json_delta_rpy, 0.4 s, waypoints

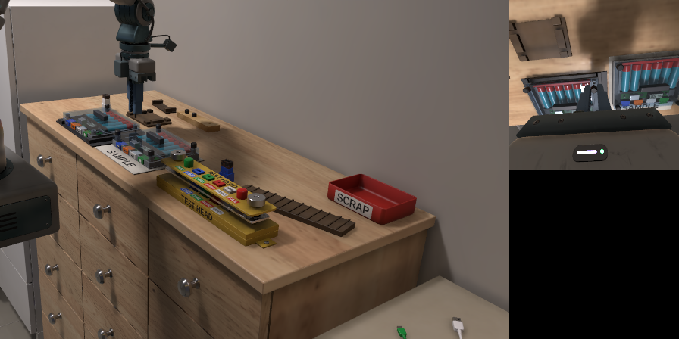R 511 205 971, 0 0 -100, -7 -100 0, 12. Base. Camera -175 -922 1336, 65 67 -36, 74 -67 7

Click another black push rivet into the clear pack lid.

{"arm": {"position": {"x": -1.6, "y": -0.1, "z": -2.4}, "rotation": {"roll": 0.1, "pitch": 0.0, "yaw": 0.0}, "grip": 0.00}, "base": {"forward": -0.1, "left": 0.0, "turn_left": 0.0}}
